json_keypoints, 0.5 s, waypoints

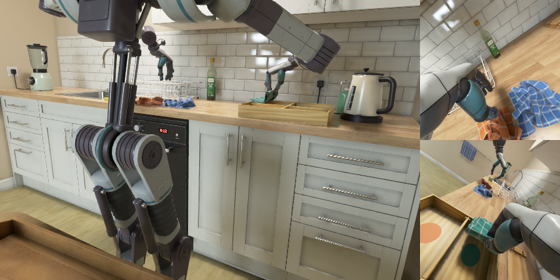R 791 -214 1023, 0 12 -99, 2 99 12, 0, tips 20 46 154, 26 65 155, 6 63 155. L 680 403 1074, 0 1 -100, -100 0 0, 46, tips 21 -25 153, 30 -91 154, 6 -91 154. Base. Camera -654 -606 1128, 86 45 -25, 47 -88 3
{"right": {"points": [791.6, -229.3, 1141.8, 791.2, -224.3, 1021.5, 791.5, -204.4, 1024.0], "thumb": [20.0, 45.7, 154.0], "index": [25.7, 65.5, 155.1], "middle": [6.0, 63.3, 154.5]}, "left": {"points": [680.1, 402.8, 1194.2, 647.2, 403.4, 1074.2, 712.8, 403.5, 1074.2], "thumb": [21.4, -25.0, 153.5], "index": [30.0, -91.1, 154.2], "middle": [5.8, -90.9, 154.5]}, "base": [0.0, 0.0, 0.000]}

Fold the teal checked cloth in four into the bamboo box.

{"right": {"points": [791.5, -254.6, 1125.4, 790.8, -244.4, 1005.4, 791.2, -224.6, 1008.8], "thumb": [25.3, 78.0, 140.5], "index": [28.9, 44.3, 146.0], "middle": [6.9, 53.3, 149.3]}, "left": {"points": [680.0, 402.8, 1193.5, 646.9, 403.4, 1073.6, 712.6, 403.5, 1073.4], "thumb": [21.6, -24.4, 153.4], "index": [29.9, -91.1, 154.2], "middle": [5.5, -90.8, 154.0]}, "base": [-0.1, 0.1, 0.000]}
